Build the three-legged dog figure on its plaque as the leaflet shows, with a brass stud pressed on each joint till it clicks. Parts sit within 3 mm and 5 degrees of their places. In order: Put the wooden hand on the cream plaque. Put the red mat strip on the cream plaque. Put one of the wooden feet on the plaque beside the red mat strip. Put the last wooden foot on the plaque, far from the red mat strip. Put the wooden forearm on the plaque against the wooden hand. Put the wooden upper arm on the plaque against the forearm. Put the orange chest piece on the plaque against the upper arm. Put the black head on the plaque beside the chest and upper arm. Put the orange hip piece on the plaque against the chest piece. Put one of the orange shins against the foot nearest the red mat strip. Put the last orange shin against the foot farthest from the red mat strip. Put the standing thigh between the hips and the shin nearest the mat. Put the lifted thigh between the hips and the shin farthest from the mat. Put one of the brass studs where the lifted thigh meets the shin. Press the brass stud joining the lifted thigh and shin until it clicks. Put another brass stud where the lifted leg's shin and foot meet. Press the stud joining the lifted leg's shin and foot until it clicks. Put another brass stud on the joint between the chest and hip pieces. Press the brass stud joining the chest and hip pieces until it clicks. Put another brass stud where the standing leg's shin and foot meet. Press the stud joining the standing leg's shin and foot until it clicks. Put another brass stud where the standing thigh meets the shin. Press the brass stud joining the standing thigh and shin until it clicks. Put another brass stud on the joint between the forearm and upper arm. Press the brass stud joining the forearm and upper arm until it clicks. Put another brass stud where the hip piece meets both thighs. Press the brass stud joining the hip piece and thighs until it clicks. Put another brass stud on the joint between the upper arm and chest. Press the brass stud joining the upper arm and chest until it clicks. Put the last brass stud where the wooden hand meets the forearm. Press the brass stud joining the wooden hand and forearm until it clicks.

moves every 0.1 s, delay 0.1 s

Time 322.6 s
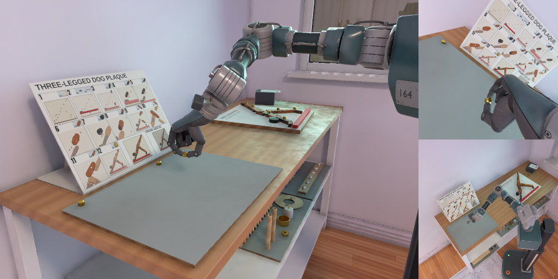C518 R488577450500600500413500550004t518533606i519559608m506544564r490541558l478541552e540502506

R526502563501508500500
R526502562500508499500e558503558
R526502562500507499500e564504554
R526502562501507500500e569507549
R527503562501508500500
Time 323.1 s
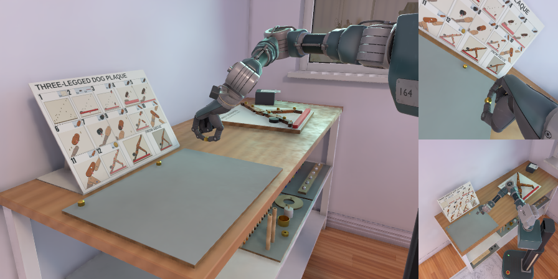C518 R502577482500600500420500561004t518533606i519559608m506544564r490541558l478541552e564504530

R526501562501508499500
R526501562500508499500
R526502563500508500500
R526502563501508500500e579515516
R526501562501508500500
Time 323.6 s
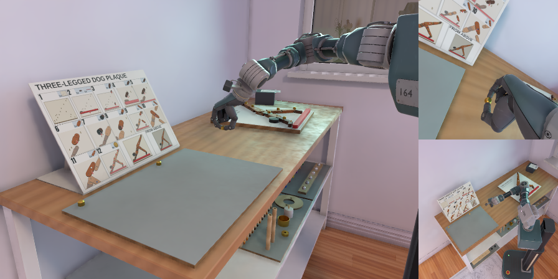C518 R516577515500600500430500571004t518533606i519559608m506544564r490541558l478541552e597509542

R526501561500508500500
R527501562501508499500
R527501562501508499500e558506496
R526501562500508500500e550507493
R526501562500508500500e545506492
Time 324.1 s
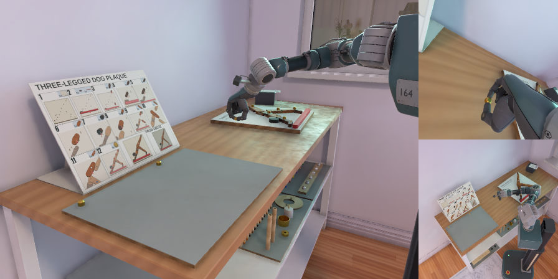C518 R530577547500600500440500580004t518533606i519559608m506544564r490541558l478541552e623513542

R526501561501508500500
R526501561501508500500
R526501561500508500500
R526501561500508500500e517503495
R526500561500508500500
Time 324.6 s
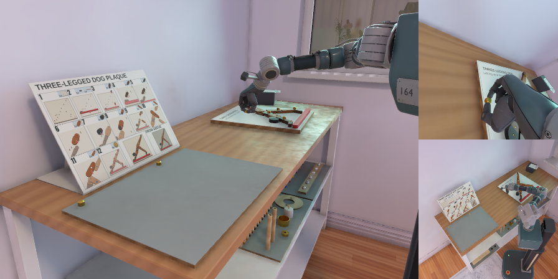C518 R544577579500600500452500588004t518533606i519559608m506544564r490541558l478541552e635513540

R526500561501508500500
R526500561501508500500
R526501560500507500500e491505502
R526502558500507500500e484509504
R523505552501507500500
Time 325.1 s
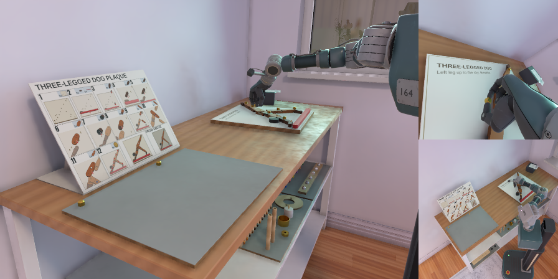C518 R558577611500600499464501593004t518533606i519559608m506544564r490541558l478541552e634513540

R520508544501506500500t501503499r500501499
R513512528500504500500
R507514514500503500500
R501510502
R499504497
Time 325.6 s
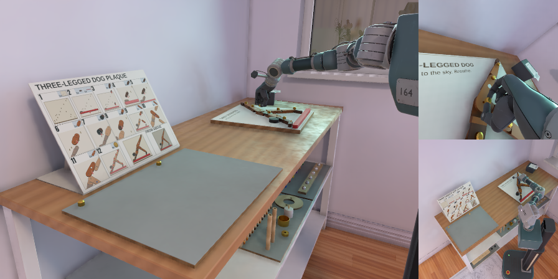C518 R564582627500600499471501596004t518533606i519559608m506544564r490542557l478541552e628515541

hold
hold
R500505496
R500510496
R500511495
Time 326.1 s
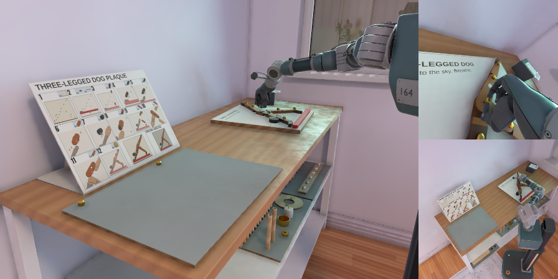C518 R565584627500600500471500596004t518533606i519559608m506544564r490542557l478541552e627516541

R499509495
hold
hold
R500501495
hold
